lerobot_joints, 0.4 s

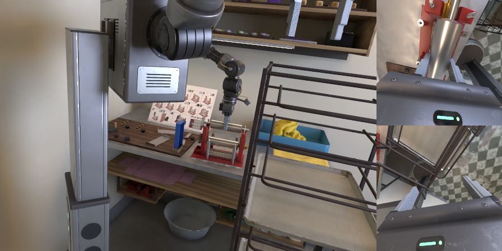R joints 9 139 21 125 -76 55 139, 302 -414 1450, 0 0 -100, 0 -100 0, 110. L joints 86 21 -112 79 -67 1 -73, 572 201 1000, 0 0 -100, -67 -74 0, 44. Torso joints 929. Base. Camera -226 -862 1423, 46 83 -32, 89 -45 10
{"right_j1.pos": 8.5, "right_j2.pos": 139.4, "right_j3.pos": 20.5, "right_j4.pos": 125.5, "right_j5.pos": -75.9, "right_j6.pos": 55.4, "right_j7.pos": 138.6, "right_grip.pos": 100, "left_j1.pos": 86.0, "left_j2.pos": 20.7, "left_j3.pos": -111.5, "left_j4.pos": 78.8, "left_j5.pos": -66.7, "left_j6.pos": 0.7, "left_j7.pos": -73.1, "left_grip.pos": 40, "t1.pos": 928.9, "forward.pos": 0.0, "left.pos": 0.0, "turn_left.pos": 0.0}

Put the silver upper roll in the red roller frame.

{"right_j1.pos": 8.7, "right_j2.pos": 139.3, "right_j3.pos": 20.5, "right_j4.pos": 125.6, "right_j5.pos": -75.9, "right_j6.pos": 55.4, "right_j7.pos": 138.6, "right_grip.pos": 100, "left_j1.pos": 84.9, "left_j2.pos": 20.4, "left_j3.pos": -111.9, "left_j4.pos": 78.0, "left_j5.pos": -66.1, "left_j6.pos": -0.3, "left_j7.pos": -73.0, "left_grip.pos": 31, "t1.pos": 929.2, "forward.pos": 0.0, "left.pos": 0.1, "turn_left.pos": 0.0}
